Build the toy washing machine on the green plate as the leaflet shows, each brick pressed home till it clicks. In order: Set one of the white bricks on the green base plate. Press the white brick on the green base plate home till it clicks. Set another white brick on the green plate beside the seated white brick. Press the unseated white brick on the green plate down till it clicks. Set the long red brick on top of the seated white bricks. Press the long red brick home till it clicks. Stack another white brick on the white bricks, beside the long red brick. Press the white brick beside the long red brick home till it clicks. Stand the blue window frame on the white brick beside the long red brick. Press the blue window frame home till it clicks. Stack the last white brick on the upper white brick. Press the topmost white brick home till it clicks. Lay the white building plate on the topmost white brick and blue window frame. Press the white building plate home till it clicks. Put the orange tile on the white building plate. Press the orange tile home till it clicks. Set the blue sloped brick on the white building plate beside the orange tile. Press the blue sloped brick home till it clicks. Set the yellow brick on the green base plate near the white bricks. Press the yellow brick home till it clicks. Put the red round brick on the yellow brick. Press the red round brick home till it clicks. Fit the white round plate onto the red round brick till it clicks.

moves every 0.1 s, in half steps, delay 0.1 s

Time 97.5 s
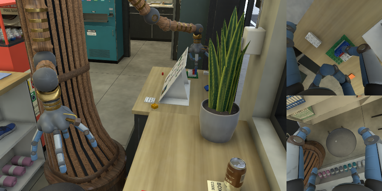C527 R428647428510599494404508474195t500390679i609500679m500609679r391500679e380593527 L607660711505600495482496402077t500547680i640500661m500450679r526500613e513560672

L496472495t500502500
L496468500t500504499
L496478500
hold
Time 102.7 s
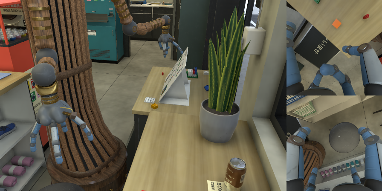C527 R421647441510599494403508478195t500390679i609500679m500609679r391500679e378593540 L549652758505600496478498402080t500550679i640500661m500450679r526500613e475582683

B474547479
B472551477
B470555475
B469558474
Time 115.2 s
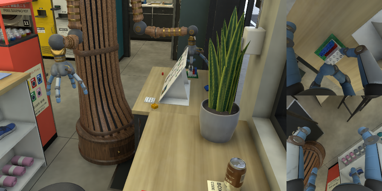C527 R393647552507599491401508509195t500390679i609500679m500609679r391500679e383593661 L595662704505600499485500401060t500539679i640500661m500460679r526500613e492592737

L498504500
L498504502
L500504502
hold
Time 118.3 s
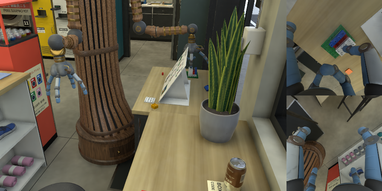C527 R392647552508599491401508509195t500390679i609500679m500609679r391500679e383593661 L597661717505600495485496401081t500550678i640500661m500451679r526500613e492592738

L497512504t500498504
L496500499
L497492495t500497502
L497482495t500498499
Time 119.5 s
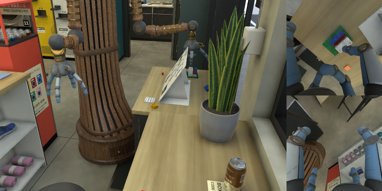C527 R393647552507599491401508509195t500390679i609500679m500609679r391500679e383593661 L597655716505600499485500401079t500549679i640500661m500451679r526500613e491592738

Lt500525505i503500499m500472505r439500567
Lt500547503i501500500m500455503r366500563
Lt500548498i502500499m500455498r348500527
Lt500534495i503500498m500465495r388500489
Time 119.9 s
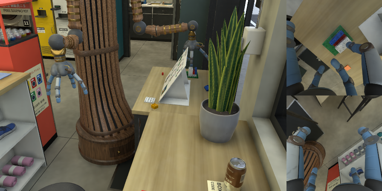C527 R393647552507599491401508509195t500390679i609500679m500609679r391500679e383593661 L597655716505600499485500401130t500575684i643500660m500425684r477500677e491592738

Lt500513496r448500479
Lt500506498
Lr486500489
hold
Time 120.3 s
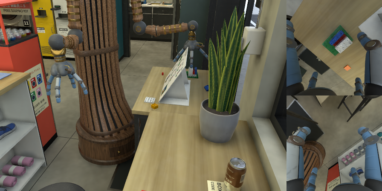C527 R393647552507599491401508509195t500390679i609500679m500609679r391500679e383593661 L597655716505600499485500401196t500608680i646500657m500391679r365500666e491592738

L500494502t500493500m500502500
L498470500498502498500t500487500m500508500
L496442497499506494500t500488500m500511500
L495418495498510487500t500491499m500510499r499500499
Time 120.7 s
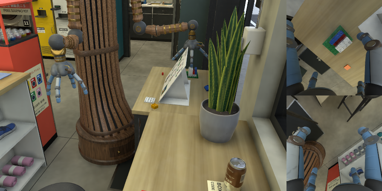C527 R393647552507599491401508509195t500390679i609500679m500609679r391500679e383593661 L597652716506600498485499401189t500603679i646500658m500394679r355500658e491592738

L494402491497514483500t500495499m500510499
L489398482497514483500t500496500m500511500
L489398474497514483500t500495500m500512500
L486402465497516483500t500493500m500512500
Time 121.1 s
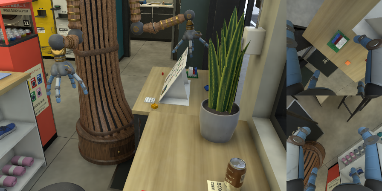C527 R393647552507599491401508509195t500390679i609500679m500609679r391500679e383593661 L596632713517598496475500403166t500593679i646500658m500408679r354500657e486593737

L483408456497516483500t500492500m500512500
L481414446495514483500t500492500m500512500
L477418437493516482500t500493500m500512500
L474428430493516482500t500493500m500512500
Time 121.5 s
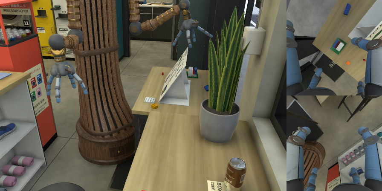C527 R393647552507599491401508509195t500390679i609500679m500609679r391500679e383593661 L593611703530595490465501407142t500584679i646500658m500423679r354500657e484593736

L473436424491516484500t500492500m500512500
L471446415489516484500t500492500m500512500
L469456411488516486500t500491500m500512500e484500489
L468464409488516486500t500490500m500512500e482500489
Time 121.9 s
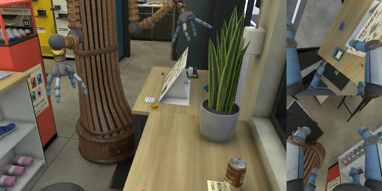C527 R393647552507599491401508509195t500390679i609500679m500609679r391500679e383593661 L587596686540589480454501411118t500575679i646500658m500437679r354500657e481593735

L468470407486516485500t500488500m500512500
L467478403484518487500t500488500m500512497
L468484405484518487500t500488500m500505500
L468490405484518487500t500488500m500504499
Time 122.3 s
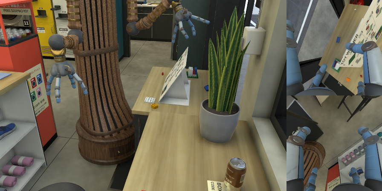C527 R393647552507599491401508509195t500390679i609500679m500609679r391500679e383593661 L581590664546582467443499418091t500561679i646500658m500451678r354500657e478593734

L468496405482516489500t500488499m500503498
L467500403482516489500t500499500m500504499
L467500403484518489500t500495499i497500502m500512495r503500503
L469500403487518494500t500499500i500500499m500501499r500500501
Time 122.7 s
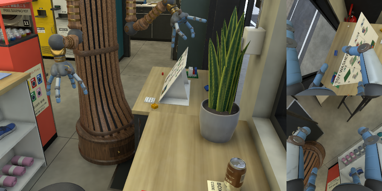C527 R393647552507599491401508509195t500390679i609500679m500609679r391500679e383593661 L574588642548573452433495426073t500548678i646500658m500456676r354500657e474593733

L471500403492516497500t500496500i501500499
L471500403496516499500t500496497r499500499
L471500403498516500500
L471500403498516500500
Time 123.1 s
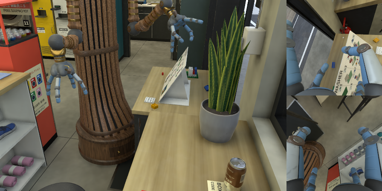C527 R392647552507599491401508509195t500390679i609500679m500609679r391500679e383593661 L567588619544569442424494435068t500545678i646500657m500458675r355500659e483593732

L469500401498516502500r498500498e590486474
L469500403500516502500
L468500405500516500500
L464498404500518500500
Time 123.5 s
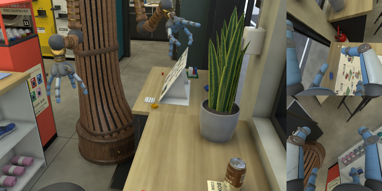C527 R393647552507599491401508509195t500390679i609500679m500609679r391500679e383593661 L559588596537569438417493444066t500543675i646500657m500457675r356500659e502590726

L462498406500516500500
L460498407500516498500e563466444
L454498408500516498500e557464441
L447498413502516500500e548460436
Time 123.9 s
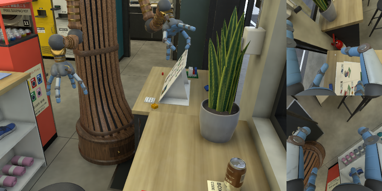C527 R393647552507599491401508509195t500390679i609500679m500609679r391500679e383593661 L550588574530570435411495454066t500543675i646500657m500457675r356500659e517583714

L439496422506516503500e539458430
L424496448511516504500e526464436
L412496478515516505500e514472448
L415494523517516505500e500490478
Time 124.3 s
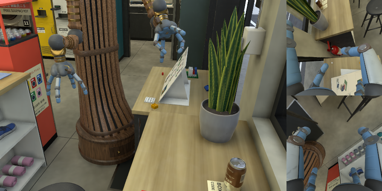C527 R393647552507599491401508509195t500390679i609500679m500609679r391500679e383593661 L536588557521574436407496465066t500543675i646500657m500457675r356500659e525575700

L426496562520514504500e491506504
L438506582520514502500e486516520
L448516588520514500500e483518525
L452534585522514500500e479520529
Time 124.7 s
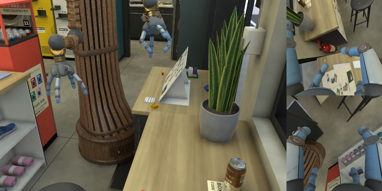C527 R392647552507599491401508509195t500390679i609500679m500609679r391500679e383593661 L518589568513583445403499475066t500543675i646500657m500457675r356500660e523576700

L458552576522514500500e474522530
L462570564522514500500e472522530
L470584556522512500500e475518528
L475592546522514500500
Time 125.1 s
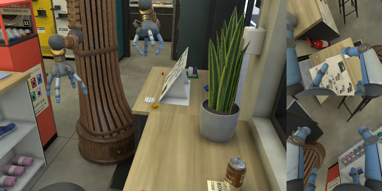C527 R392647552507599491401508509195t500390679i609500679m500609679r391500679e383593661 L508600584508590457401502486066t500543675i646500657m500457675r356500660e516581707

L481594539522514500500
L484598530522514500500
L488600522520514500500e498500498
L491600519520514500500e505496493
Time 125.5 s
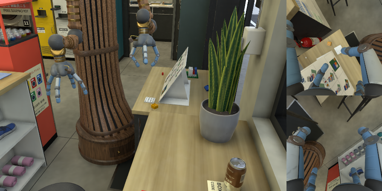C527 R392647552507599491401508509195t500390679i609500679m500609679r391500679e383593661 L503622593505596472400504497066t500543675i646500657m500457675r356500660e511584712

L493600515520514502500e509494483
L494602509518514501500e512490476
L497600508518514501500e514486468
L499594506518514503500e513482460
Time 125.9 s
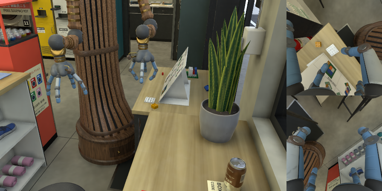C527 R392647552507599491401508509195t500390679i609500679m500609679r391500679e383593661 L501645596503599487400504509066t500543675i646500657m500457675r356500660e512583708

L499586504516512503500e510480457
L500570502510510502500e504484464
L502548502504506501500e502490478
L501524504
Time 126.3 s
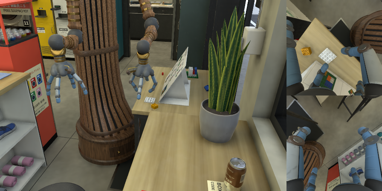C527 R393647552507599491401508509195t500390679i609500679m500609679r391500679e383593661 L501665597501600500402501519066t500543675i646500657m500457675r356500660e514579700

L501504504500500502500
hold
hold
hold
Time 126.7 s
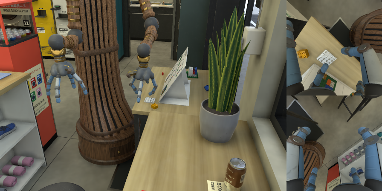C527 R392647552507599491401508509195t500390679i609500679m500609679r391500679e383593661 L501668597500600500402500520066t500543675i646500657m500457675r356500660e514579699

hold
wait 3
L500514500
L499528496
L499528496498500500500
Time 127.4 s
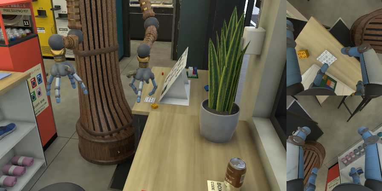C527 R392647552507599491401508509195t500390679i609500679m500609679r391500679e383593661 L501670597500600500402500520066t500543675i646500657m500457675r356500659e514579698

L500522500
L499516504
L499512504
L493506505
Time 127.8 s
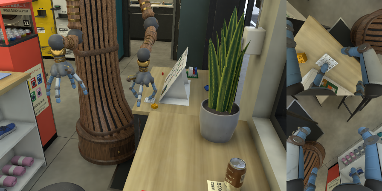C527 R392647552507599491401508509195t500390679i609500679m500609679r391500679e383593661 L501675596500600500402500520066t500543675i646500657m500457675r356500659e513578696

L487502506
L484502507500500500500
L482502507
L482502507
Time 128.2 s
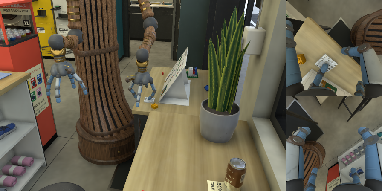C527 R392647552507599491401508509195t500390679i609500679m500609679r391500679e383593661 L499676596501600499402501519067t500543675i646500657m500456675r356500659e512579697

L484500507
L489494506
L499486504
L518478499
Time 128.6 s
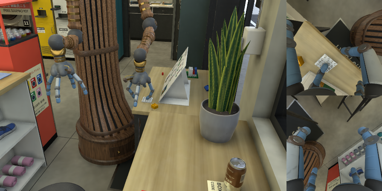C527 R392647552507599491401508509195t500390679i609500679m500609679r391500679e383593661 L496676597501600500402501519067t500543675i646500657m500456675r356500659e511580698

L538478495
L548486492
L548494494e525484486
L531496497e518488489
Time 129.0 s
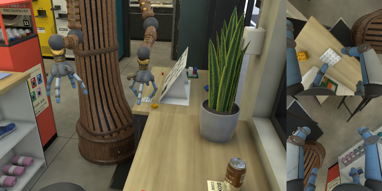C527 R392647552507599491401508509195t500390679i609500679m500609679r391500679e383593661 L503672596500600500402500520067t500543675i646500657m500457675r356500659e514579697

hold
hold
hold
hold
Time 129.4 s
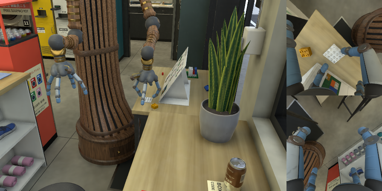C527 R392647552507599491401508509195t500390679i609500679m500609679r391500679e383593661 L507672595500600500402500519067t500543675i646500657m500457675r356500659e516577697

hold
L500516502500498500500
L500532500
L500530500
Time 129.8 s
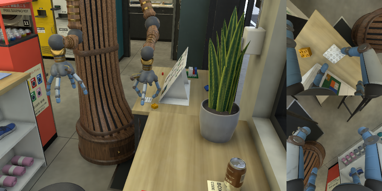C527 R392647552507599491401508509195t500390679i609500679m500609679r391500679e383593661 L506673595500600500402500519067t500543675i646500657m500457675r356500659e515577696

L500518502
L501508504
hold
hold
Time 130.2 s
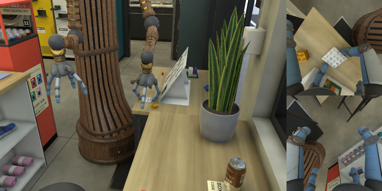C527 R392647552507599491401508509195t500390679i609500679m500609679r391500679e383593661 L506678595500600500402500519067t500543675i646500657m500457675r356500659e514577694

Lt500501501
Lt500497497m500503497r498500498
Lt500495494m500505494
L501504504t500495494m500505494
L500500502500500500500t500496494m500504494
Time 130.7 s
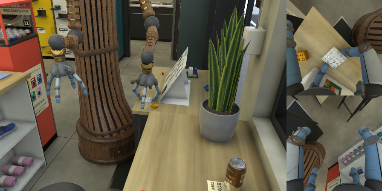C527 R393647552507599491401508509195t500390679i609500679m500609679r391500679e383593661 L506678595500600500402500519059t500539671i646500657m500461671r357500660e514577694

Lt500496498i497500502m500505498r499500499
Lt500496499i495500505m500505499r500500499
Lt500497499i494500505m500505499r501500501
Lt500497498i494500505m500505497r501500501
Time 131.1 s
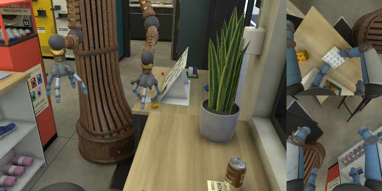C527 R392647552507599491401508509195t500390679i609500679m500609679r391500679e383593661 L506678595500600500402500519051t500535668i644500659m500465668r358500661e514577694

Lt500495497i496500503m500507496r501500501
Lt500494496i500500499r502500502
L500502502t500493496i502500498m500509495r503500503
Li501500499m500510494r504500503
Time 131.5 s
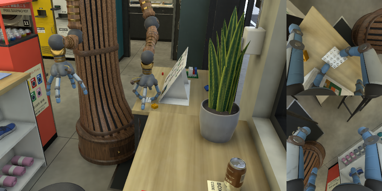C527 R392647552507599491401508509195t500390679i609500679m500609679r391500679e383593661 L506678595500600500402500519052t500536668i634500667m500464668r360500663e514577694

L502502502t500492496i501500500m500511494r505500504
Li501500500r505500504
Lt500493496i499500500r504500503
L499496504m500510495
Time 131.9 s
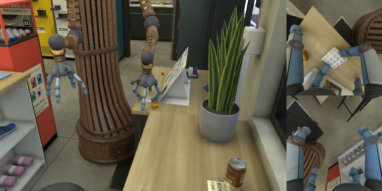C527 R392647552507599491401508509195t500390679i609500679m500609679r391500679e383593661 L506679595500600500402500519052t500536667i633500668m500464668r367500669e514577694

L499490504t500494496i497500502m500509495r503500502
L500484502t500494497m500509496
L502480502m500508496
L501476504
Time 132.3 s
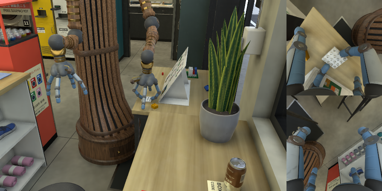C527 R393647552507599491401508509195t500390679i609500679m500609679r391500679e383593661 L506677595500600500402500519052t500536667i626500673m500464668r371500671e514577695

L500472502r501500500
L500482502
Lt500495497r502500501
Lr505500503
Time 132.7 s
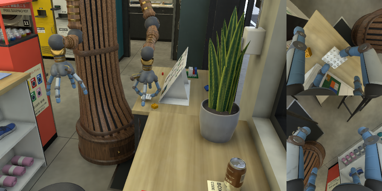C527 R392647552507599491401508509195t500390679i609500679m500609679r391500679e383593661 L506672595500600500402500519052t500536667i627500673m500464668r372500671e515577696

Lm500507496r506500503
L499494504
L499474504496498499500
L501452504494494499500r504500502e508508522
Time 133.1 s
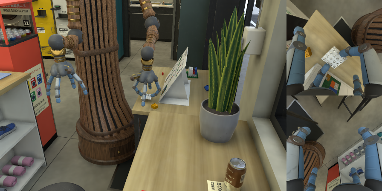C527 R392647552507599491401508509195t500390679i609500679m500609679r391500679e383593661 L506672595500600500402500519052t500536667i627500673m500464667r378500674e515577696

L501428504488490498500e506512534
L499408504484488497500r504500502e498516542
L499398504484486497500m500506497r503500501
L499396504484486499500t500497498m500505497
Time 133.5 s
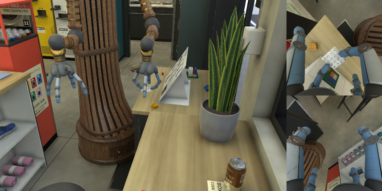C527 R393647552507599491401508509195t500390679i609500679m500609679r391500679e383593661 L506657595502600491401503512050t500535666i627500673m500465667r381500676e515581705

L500394502482486499500i503500498m500504498
L502392500482486499500t500498498i504500497r497500499e497508518
L505394497484486499500t500498499i506500496m500503499r495500497e505502507
L507394493482486499500t500499499i507500495m500502499r493500496e506498501
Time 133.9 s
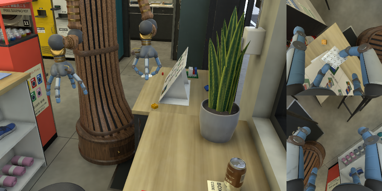C527 R392647552508599491401508509195t500390679i609500679m500609679r391500679e383593661 L506633594504597478400504500050t500535666i627500672m500465666r383500677e512584712

L506394491482486501500i508500494m500501499r491500495e509494496
L508396487482486501500i508500494r490500495e517490487
L512396480482486501500i508500494r491500495
L515398474482488501500i509500493m500500499r492500495
